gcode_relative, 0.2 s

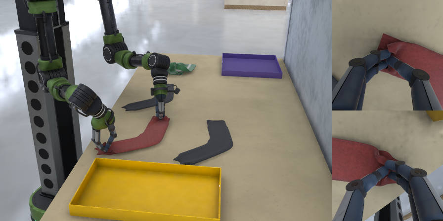R 403 -358 823, 0 1 -100, -49 -87 -1, 0, tips 0 -7 145, 12 4 146, -12 5 147. L 493 -37 825, 0 0 -100, 47 -88 0, 0, tips 0 6 145, 12 -3 146, -12 -6 147. Base. Camera 1097 -1425 1571, -35 83 -43, 92 38 0

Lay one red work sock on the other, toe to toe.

T1 G91 G1 X-1.8 Y-2.8 Z-1.0 A0.0 B0.0 C0.0 S24.5
T1 M100 (thumb) 0.0 -33.1 7.9
T1 M100 (index) 0.0 30.3 4.8
T1 M100 (middle) 0.0 27.1 5.0
T2 G91 G1 X-1.4 Y2.6 Z-0.7 A0.0 B0.0 C0.0 S23.4
T2 M100 (thumb) 0.0 31.0 7.0
T2 M100 (index) 0.0 -30.3 5.0
T2 M100 (middle) 0.0 -26.4 5.0
